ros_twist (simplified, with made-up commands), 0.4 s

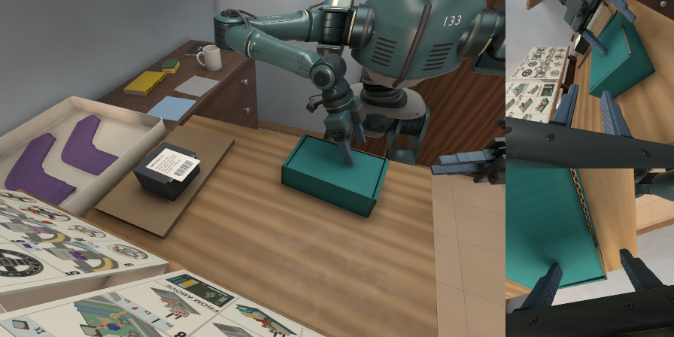R 374 -76 84, 10 48 -87, -98 20 0, 81. L 423 94 128, 26 -95 -20, -32 11 -94, 32. Base. Camera 903 -121 526, -62 -29 -73, -37 93 -5

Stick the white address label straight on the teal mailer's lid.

right_twist: {linear: {x: 0.000, y: 0.000, z: 0.038}, angular: {x: 0.00, y: 0.00, z: 0.00}}
right_gripper: {position: 0.081}
left_twist: {linear: {x: 0.000, y: 0.000, z: 0.000}, angular: {x: 0.00, y: 0.00, z: 0.00}}
left_gripper: {position: 0.032}
cmd_vel: {linear: {x: 0.000, y: 0.000}, angular: {z: 0.000}}
